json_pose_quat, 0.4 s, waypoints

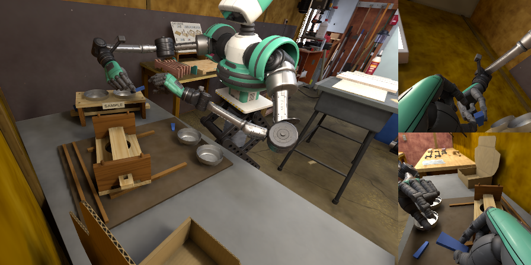R 543 -52 185, -59 22 -78, 23 97 10, 5, tips 16 30 125, 16 55 126, 6 44 66, -10 42 59, -21 40 53. L 467 -15 209, 70 -60 -39, -35 18 -92, 18, tips 15 -23 125, 15 -70 126, 6 -44 74, -10 -40 66, -22 -39 60. Base. Camera 680 763 502, -43 -72 -53, -89 45 11
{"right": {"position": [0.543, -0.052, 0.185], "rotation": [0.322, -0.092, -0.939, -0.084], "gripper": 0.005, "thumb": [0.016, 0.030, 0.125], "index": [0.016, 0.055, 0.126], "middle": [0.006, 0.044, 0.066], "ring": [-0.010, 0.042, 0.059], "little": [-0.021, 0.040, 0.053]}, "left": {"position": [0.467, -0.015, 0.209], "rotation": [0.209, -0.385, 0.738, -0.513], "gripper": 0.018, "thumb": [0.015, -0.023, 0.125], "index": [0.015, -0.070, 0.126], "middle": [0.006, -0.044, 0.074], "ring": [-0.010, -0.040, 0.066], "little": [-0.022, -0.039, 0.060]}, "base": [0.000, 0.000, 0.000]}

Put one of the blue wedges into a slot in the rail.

{"right": {"gripper": 0.000, "thumb": [0.017, 0.038, 0.123], "index": [0.017, 0.048, 0.124], "little": [-0.021, 0.041, 0.053]}, "left": {"position": [0.478, -0.026, 0.206], "rotation": [0.223, -0.351, 0.771, -0.483], "gripper": 0.019, "middle": [0.006, -0.043, 0.074], "ring": [-0.010, -0.041, 0.066], "little": [-0.021, -0.039, 0.059]}, "base": [0.000, 0.000, -0.001]}
